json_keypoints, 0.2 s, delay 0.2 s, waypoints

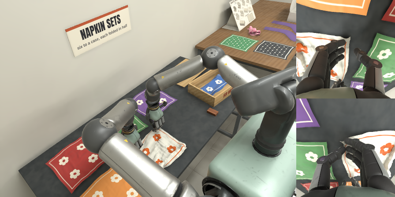R 600 -100 52, 0 0 -100, -100 -6 0, 0, tips 0 -9 144, 23 6 146, 0 8 146, -23 6 146. L 579 87 52, 1 -1 -100, 99 16 0, 23, tips 0 31 146, 23 -9 146, 0 -10 147, -23 -9 147. Base. Camera -4 435 934, 59 -49 -64, -69 -72 -9
{"right": {"points": [600.0, -99.3, 172.0, 610.2, -99.0, 52.1, 590.3, -100.2, 52.0], "thumb": [0.0, -8.7, 143.9], "index": [23.0, 6.3, 145.5], "middle": [0.0, 8.1, 145.9], "ring": [-23.0, 6.1, 145.5]}, "left": {"points": [578.1, 88.2, 171.5, 599.9, 90.9, 51.6, 557.5, 83.8, 51.4], "thumb": [0.0, 31.0, 146.2], "index": [23.0, -9.1, 146.4], "middle": [0.0, -9.7, 146.8], "ring": [-23.0, -9.4, 146.5]}, "base": [0.0, 0.0, 0.000]}

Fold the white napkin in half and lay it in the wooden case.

{"right": {"points": [600.0, -99.4, 172.0, 610.6, -99.0, 52.0, 589.9, -100.3, 51.9], "thumb": [0.0, -3.9, 142.6], "index": [23.0, 5.8, 145.1], "middle": [0.0, 2.7, 143.6], "ring": [-23.0, 5.7, 145.3]}, "left": {"points": [578.1, 88.2, 171.3, 606.9, 92.1, 51.5, 550.6, 82.7, 51.2], "thumb": [0.0, 45.9, 145.2], "index": [23.0, -9.2, 146.5], "middle": [0.0, -10.1, 146.8], "ring": [-23.0, -10.1, 146.9]}, "base": [0.0, 0.7, 0.000]}
